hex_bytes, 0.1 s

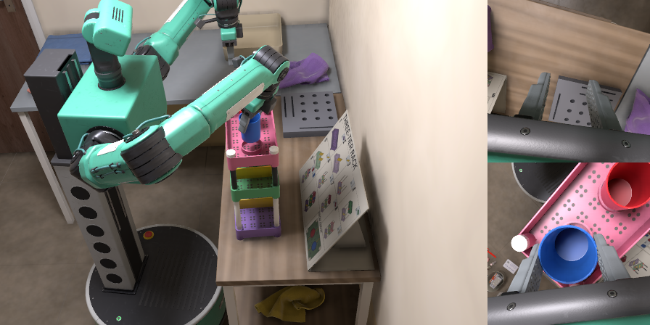R -44 858 1102, -29 94 19, 58 1 82, 56. L -105 910 1519, 1 100 -1, -5 1 100, 42. Base. Camera 1269, -5 67 74, 100 7 0

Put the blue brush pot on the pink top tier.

7F680781D8008008009478027FC7FE8008008009D8800800800
